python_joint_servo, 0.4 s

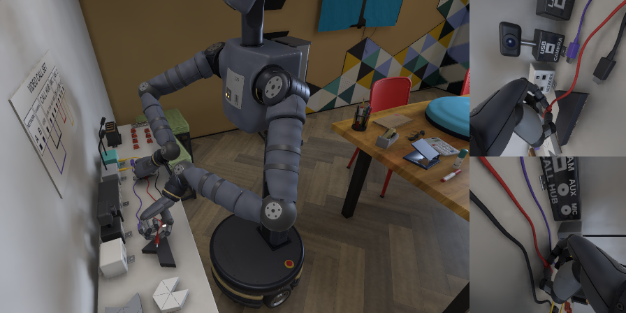R joints 68 23 -114 103 23 -102 83, 468 -169 0, 0 -61 -79, 100 -1 0, 1, tips 17 35 106, 18 58 107, 6 44 72, -10 40 65, -22 39 58. L joints 33 41 -63 115 -4 -88 32, 508 230 51, 19 59 -79, -96 30 0, 1, tips 17 -35 106, 18 -57 108, 7 -45 63, -10 -42 56, -22 -42 51. Torso joints 727. Base. Camera 523 799 710, -37 -74 -57, -89 46 -2
right.servo_j([1.180, 0.405, -1.987, 1.805, 0.399, -1.776, 1.456])
right.gripper.move(0.001)
right.move_thumb(0.017, 0.035, 0.106)
right.move_index(0.018, 0.058, 0.107)
right.move_middle(0.006, 0.044, 0.072)
right.move_ring(-0.010, 0.040, 0.065)
right.move_little(-0.022, 0.039, 0.058)
left.servo_j([0.573, 0.709, -1.099, 2.004, -0.068, -1.528, 0.560])
left.gripper.move(0.001)
left.move_thumb(0.017, -0.035, 0.106)
left.move_index(0.018, -0.057, 0.108)
left.move_middle(0.007, -0.045, 0.063)
left.move_ring(-0.010, -0.042, 0.056)
left.move_little(-0.022, -0.042, 0.051)
torso.move(0.727)
base.move(0.000, 0.000, 0.000)

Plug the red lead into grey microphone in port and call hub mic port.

right.servo_j([1.200, 0.419, -1.981, 1.839, 0.412, -1.784, 1.430])
right.gripper.move(0.000)
right.move_thumb(0.019, 0.047, 0.100)
right.move_index(0.020, 0.046, 0.101)
right.move_middle(0.006, 0.044, 0.068)
right.move_ring(-0.010, 0.040, 0.062)
right.move_little(-0.021, 0.040, 0.055)
left.servo_j([0.584, 0.725, -1.115, 2.041, -0.049, -1.473, 0.506])
left.gripper.move(0.000)
left.move_thumb(0.018, -0.040, 0.103)
left.move_index(0.019, -0.052, 0.105)
left.move_little(-0.021, -0.041, 0.052)
base.move(0.000, 0.000, -0.001)
